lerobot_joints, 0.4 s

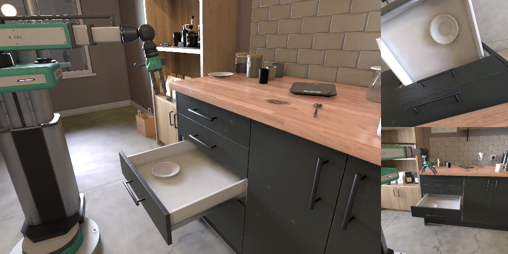R joints -79 46 93 0 -81 -90, 176 646 921, 3 15 -99, -98 19 0, 126, tips 18 -95 132, 18 94 133, -18 95 133, -18 -95 133. Torso joints 834. Camera 1229 396 1149, -87 33 -36, 36 93 -3
{"j1.pos": -79.0, "j2.pos": 46.4, "j3.pos": 92.6, "j4.pos": 0.0, "j5.pos": -80.9, "j6.pos": -89.8, "grip.pos": 100, "thumb_x.pos": 18.3, "thumb_y.pos": -94.6, "thumb_z.pos": 132.3, "index_x.pos": 18.4, "index_y.pos": 94.2, "index_z.pos": 133.4, "middle_x.pos": -18.4, "middle_y.pos": 94.8, "middle_z.pos": 133.1, "ring_x.pos": -18.4, "ring_y.pos": -95.2, "ring_z.pos": 133.0, "t1.pos": 833.9}

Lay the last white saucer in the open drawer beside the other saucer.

{"j1.pos": -79.4, "j2.pos": 45.3, "j3.pos": 91.3, "j4.pos": 0.2, "j5.pos": -78.3, "j6.pos": -90.8, "grip.pos": 100, "thumb_x.pos": 18.3, "thumb_y.pos": -94.5, "thumb_z.pos": 132.3, "index_x.pos": 18.4, "index_y.pos": 95.2, "index_z.pos": 133.0, "middle_x.pos": -18.4, "middle_y.pos": 95.3, "middle_z.pos": 132.8, "ring_x.pos": -18.4, "ring_y.pos": -94.8, "ring_z.pos": 132.9, "t1.pos": 833.9}
